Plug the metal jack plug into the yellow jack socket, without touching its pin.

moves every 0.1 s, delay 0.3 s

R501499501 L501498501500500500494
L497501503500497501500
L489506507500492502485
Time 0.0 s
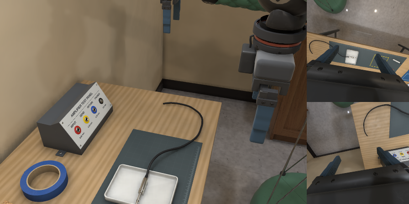C535 R515585475500600500469500405110e567583577 L544577346500600500470500405110e649522275

L481512511500486502500
L473516514501480503488
R502498501 L469519517501477504500
R502498501 L467521518500476505489
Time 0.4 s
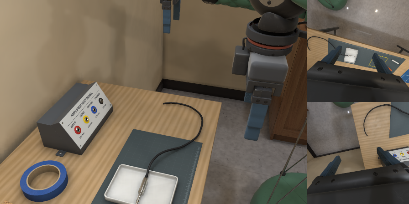C535 R515585475500600500469500405110e567583577 L539580349498600500481500402094e643520276

L467523517499475505500e456484515
L467524517499475505488e455482519
L468525517499475505500e453483521
L470526516499475505489e453484524
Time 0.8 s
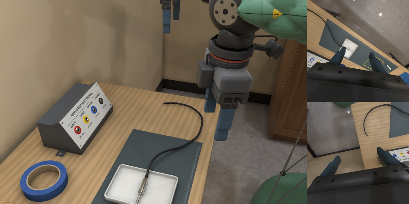C535 R515585475500600500469500405110e567583577 L526589355494600499511499401071e632517279

R502498500 L470528514499474505500e451482528
L471530513498474504497
L474531513498475504500
L476534513497475504500
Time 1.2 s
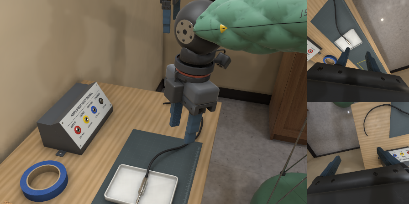C535 R515585475500600500469500405110e567583577 L511602363489599492552499414048e610506292

L479535511497475504500
L482538509497475503500e447505530
L487536506497476503500e452515520
L492534504497479503500e459519514
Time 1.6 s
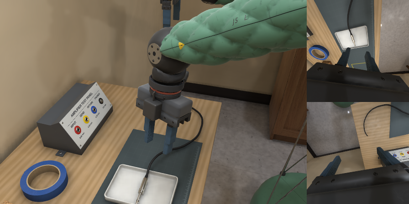C535 R515585475500600500469500405110e567583577 L500617368489598484579499439045e591499307

L497525502497484502500e468519508
L500517501498489501500e476519502
L501508501499494501500e484514500
L502504500500497501500e488509502
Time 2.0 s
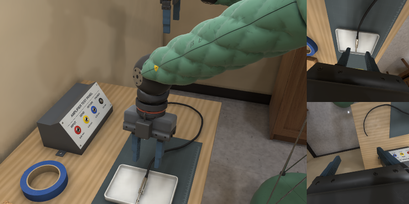C535 R515585475500600500469500405110e566583577 L495631370492597477593499464045e579503312

hold
hold
L501498501
hold
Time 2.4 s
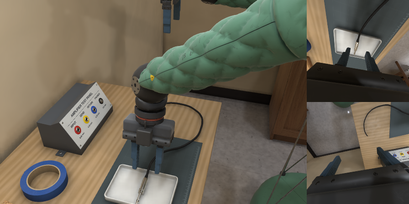C535 R515585475500600500469500405110e567583577 L495635370493597475596500472045e574507312

hold
L501498500
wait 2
L502497501
hold
L502497500
hold
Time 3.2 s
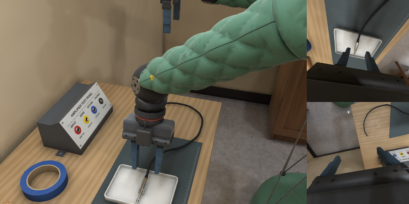C535 R515585475500600500469500405110e567583577 L495635370493597475596500472045e574507312

hold
L499505498
L497512495500500500485
L496518494
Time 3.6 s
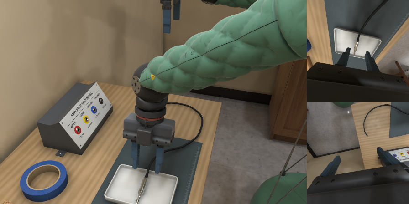C535 R515585475500600500469500405110e567583577 L495635370493597475596500472045e574507312

L497520494499499500500
L499519497
L500515499
L501510500
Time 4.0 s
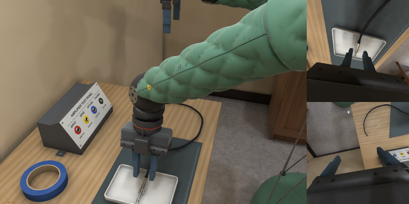C535 R515585475500600500469500405110e567583577 L494641368493597475596500472030e572510312

L501506500
hold
L501499500
L501499500500500500470
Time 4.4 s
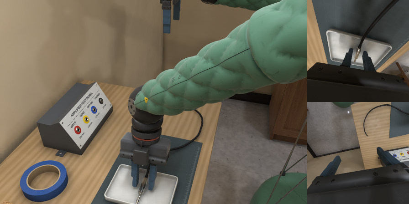C535 R515585475500600500469500405110e567583577 L493648367493597475596500473030e568513313

hold
hold
hold
hold
hold
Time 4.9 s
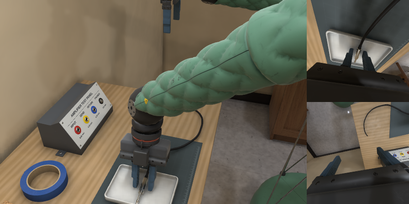C535 R515585475500600500469500405110e567583577 L493648367493597475596500473012e567513313

L502498500
L502494501
L501487501
L501480501
L502476500
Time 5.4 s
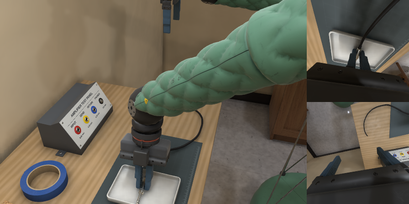C535 R515585475500600500469500405110e567583577 L493648367493597475596500473012e568513313

L501478500
L501482500
L501489500500500500500
hold
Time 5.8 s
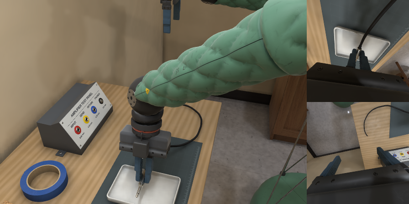C535 R515585475500600500469500405110e567582577 L493640367493597475596500473012e571511312

hold
L500493504501506500500
L499487508503512499500
L496484514504517499500
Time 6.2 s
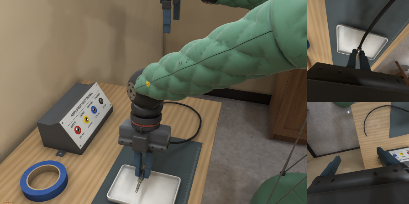C535 R515585475500600500469500405110e567583577 L493637367493597475596500473012e573509311

L493484519505521498500
L491485523505525497500
L491486525505526497500
L490487527505527496500
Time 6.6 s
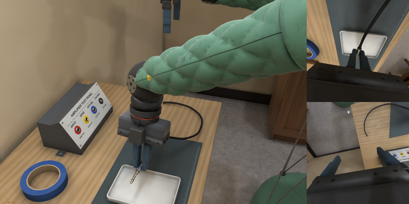C535 R516585475500600500469500405110e567583577 L492633371490598481589500455012e575511308

L490488527505527495500
L489489526504526495500
L489489527504527495500
L488490528503527495500
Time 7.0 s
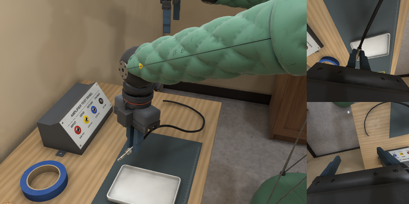C535 R515585475500600500469500405110e567583577 L486627383492599493562499421012e572516306

L488492527503526495500
L487493527502527494500
L487493526501526494500
L486494526501527494500
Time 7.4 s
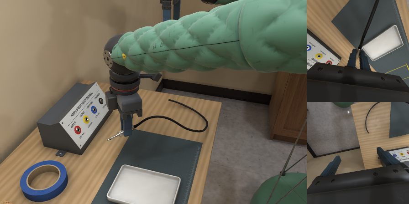C535 R515585475500600500469500405110e567583577 L482624393497600499531500405012e567519309

L485496524500526494500
L485498521499524495500
L487500517499519496500
L488501512500510498500
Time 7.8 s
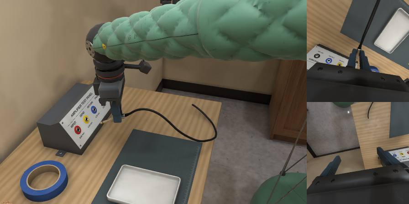C535 R515585475500600500469500405110e567582577 L475622406508600499487500401012e554522321

L489502509500504499500
L494501505
L497500503
hold
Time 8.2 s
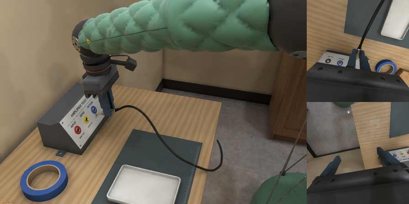C535 R515585475500600500469500405110e567582577 L469623411512599497469501405012e547523329

hold
hold
hold
hold
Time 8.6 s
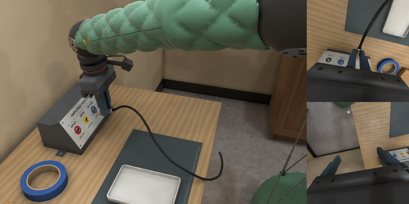C535 R515585475500600500469500405110e567582577 L468624412512599497469501405012e546523330

hold
hold
L501499501
L501500502499500498500
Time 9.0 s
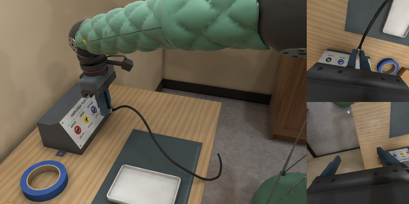C535 R515585475500600500469500405110e567582577 L468624412512599497469500405012e546523330

L500501503499500497500
L499502503499500497500
L498502503499500498500
L499501502499500498500
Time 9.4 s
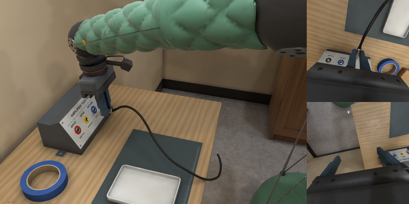C535 R515585475500600500469500405110e567582577 L468625412513599496469500405012e546523331

L499501502499500498500
L498500502499500498500
L497500503499500498500
L497500503499500497500
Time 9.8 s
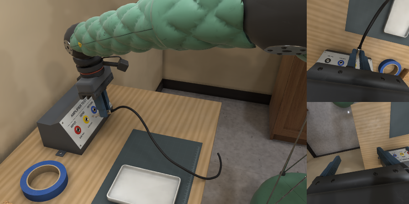C535 R515585475500600500469500405110e566582577 L466626413517598495469500405012e543524334

L498501502
L497501501499499498500
L497500502
L497500502
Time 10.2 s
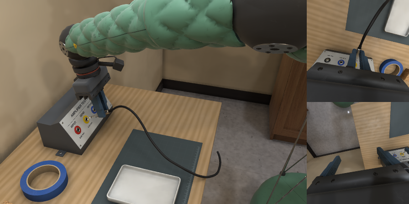C535 R515585475500600500469500405110e567582577 L465627414521598493469500405012e540525337

L497501502
L497501502
L497501502
L497501502
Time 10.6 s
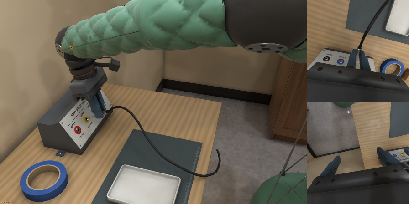C535 R515585475500600500469500405110e566582577 L463628415522597493470500405012e539526339

L497501502
L497500502
L497501501
L497501501
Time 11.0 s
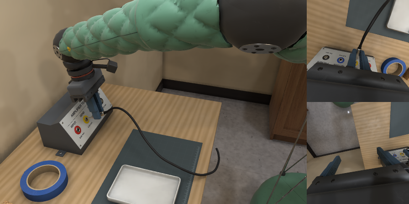C535 R515585475500600500469500405110e567582577 L461630416522597493470500405012e538527341

L496501502
L495502502
L494502502
L495502502
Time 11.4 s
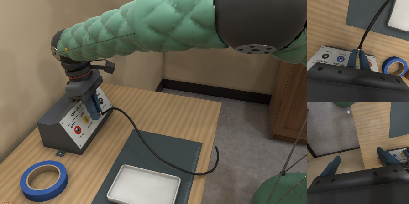C535 R516585475500600500469500405110e566582577 L460630416522597493470500405012e537528342

L495502502
L494502502
L492503503
L492503503
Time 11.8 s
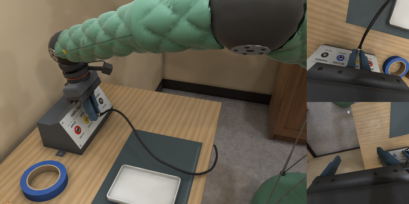C535 R516585475500600500469500405110e566582576 L458632416523597493470500405012e536529344

hold
hold
L498499501
hold
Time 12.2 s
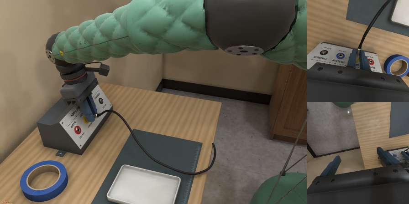C535 R515585475500600500469500405110e566583576 L456633417523597493470500405012e534530346

hold
L500498500
L502497500
L503496500
hold
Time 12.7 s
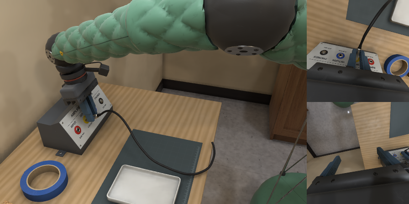C535 R515585475500600500469500405110e566582577 L456633417523597493470500405012e534530346

hold
L502497501500500500510
R502498501 L501497501500501500528
hold
